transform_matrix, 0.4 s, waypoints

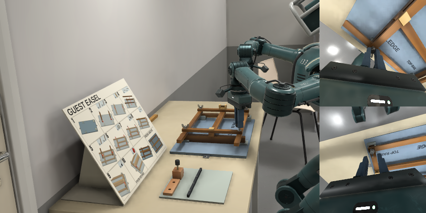R 353 -63 901, 0 0 -100, 0 100 0, 27. L 354 233 871, 0 0 -100, 49 -87 0, 12. Base. Camera 214 1632 1323, 30 -92 -26, -95 -29 -6
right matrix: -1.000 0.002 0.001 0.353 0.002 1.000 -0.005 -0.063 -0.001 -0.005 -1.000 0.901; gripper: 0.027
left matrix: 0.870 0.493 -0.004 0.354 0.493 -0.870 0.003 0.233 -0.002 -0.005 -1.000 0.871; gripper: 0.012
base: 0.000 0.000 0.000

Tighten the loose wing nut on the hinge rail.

left matrix: 0.870 0.493 -0.004 0.354 0.493 -0.870 0.003 0.233 -0.002 -0.005 -1.000 0.867; gripper: 0.000
